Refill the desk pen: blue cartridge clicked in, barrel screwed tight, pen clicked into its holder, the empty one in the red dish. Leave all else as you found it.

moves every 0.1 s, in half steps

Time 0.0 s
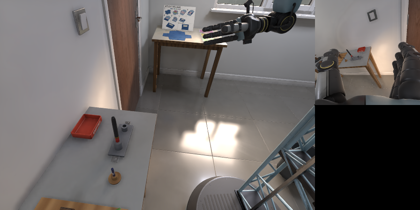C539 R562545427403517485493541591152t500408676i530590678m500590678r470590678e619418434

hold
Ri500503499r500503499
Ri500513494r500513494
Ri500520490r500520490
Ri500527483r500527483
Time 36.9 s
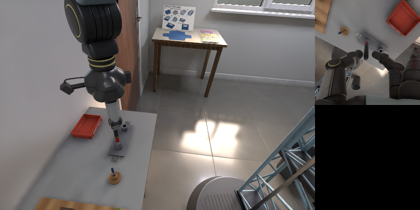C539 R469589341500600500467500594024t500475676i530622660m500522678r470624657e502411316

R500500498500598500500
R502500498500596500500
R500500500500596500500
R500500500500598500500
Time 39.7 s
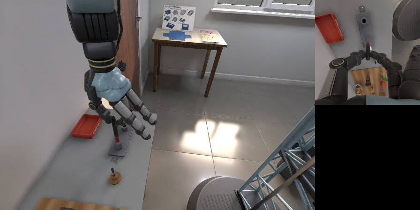C539 R469589340500600500596500471010t500483676i530619662m500516678r470623659e502425282

R500500502500430500500i500494505m500486495r500493506e495470551
R498498502500416500500t500507497i500493505r500492506
R498498502500408500500i500495503r500492506
R500498500500406500500i500496503r500492506
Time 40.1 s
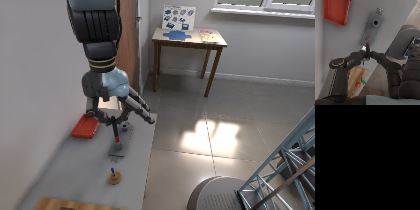C539 R469589340501600500595500530009t500483676i530610668m500516678r470613666e502420291

R500498500500404502500i500493504r500492505
R499498504500404502500r500493505
R499498504500402500500i500497502r500495503
R498498500502402500500i500496502r500496502
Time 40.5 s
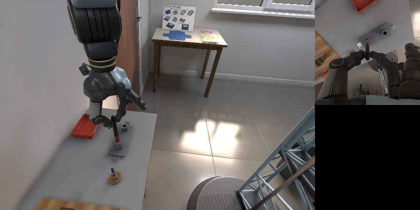C539 R469589340500600500554500584009t500483676i530605672m500515678r470605672e502415301

R498498500500402500500m500489496r500499500
R498498502500402500500t500508497i500497501r500498501
R499498504500402500500i500497501r500496502
R498498502500402500500i500496502
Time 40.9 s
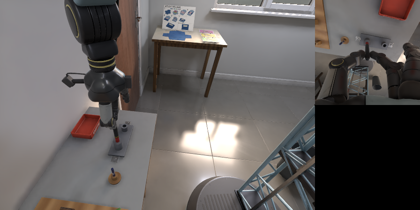C539 R469589340500600500488500599009t500483676i530600674m500515678r470601674e502412312

R498498502500402500500i500495502r500496502
R498498502500402500500
R498496502500402502500i500497501r500497501
R498496502500402502500
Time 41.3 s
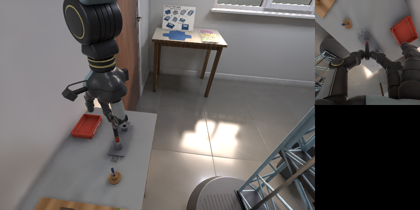C539 R469589340500600500427500568009t500482676i530595676m500515678r470597675e503410322

R498498502500402500500
R499498504500402500500r500497501
R498496502500402500500
R498496502500402500500
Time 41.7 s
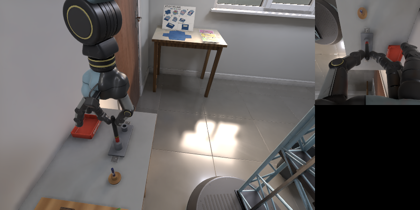C539 R469589340500600500400500505009t500482676i530595676m500515678r470595676e504409330

R498496502502402500500
R499496504502402500500
R498494502500402500500
R499494504500402500500
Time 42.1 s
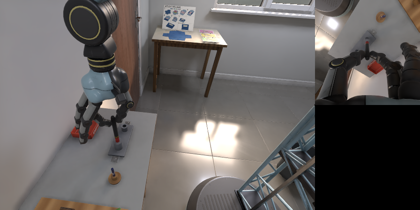C539 R469588340500600500420500440009t500482676i530595676m500515678r470594676e505409337

R499494504500402502500
R498494502500404502500
R502496500500414500500
R502500502502430500500
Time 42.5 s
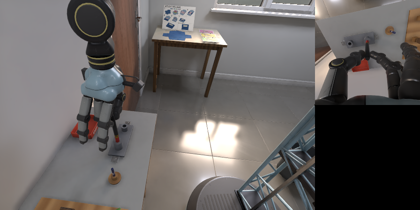C539 R469587340500600499473499404009t500483676i530595676m500515678r470594676e507409345

R502500502502458500500
hold
hold
R500500500
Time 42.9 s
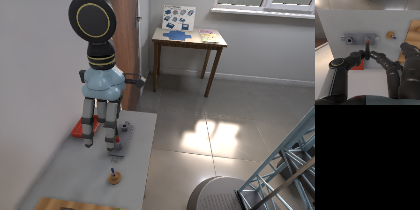C539 R469587341500600500485500401009t500483676i530595676m500515678r470594676e507409346

hold
hold
hold
R500480500t500510496m500487495r500501500
R500458500t500512495m500484493
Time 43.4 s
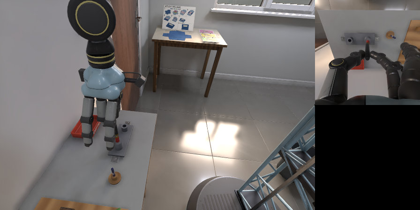C539 R469585340500600500485500401009t500483676i530595676m500515678r470595676e508408346

R500436500
R502430502t500512495m500483493r500499500
R501436504498504500500
R503452508498508500500
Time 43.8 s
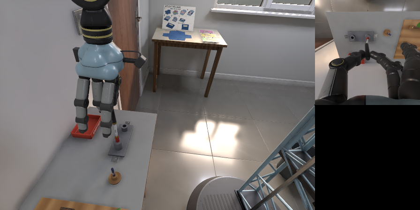C539 R469572341499600500483499401008t500483675i530595676m500515678r470594676e514397347

R505476519497520505500
R508500529495534507500
R515528544491550509500
R516548554490560512500
